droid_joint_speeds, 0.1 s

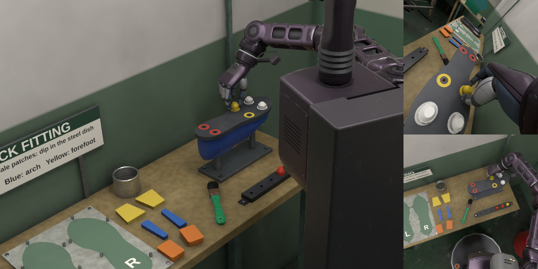R joints 87 19 -95 54 127 -72 -77, 565 -14 162, 0 0 -100, -25 97 0, 11, tips 13 22 105, 13 55 106, 5 36 62, -9 34 55, -18 33 50. Torso joints 698. Base. Camera -838 569 959, 82 -28 -50, -35 -93 -5

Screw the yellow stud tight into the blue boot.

[0.27, 0.46, -0.56, 1.08, -0.26, 1.33, 1.67, 1.00, 0.005, 0.056, -0.013, 0.009, -0.046, -0.014, 0.000, -0.001, -0.011, 0.000, 0.000, 0.000, -0.003, 0.000, -0.016, 0.015, 0.000, 0.000, 0.00]
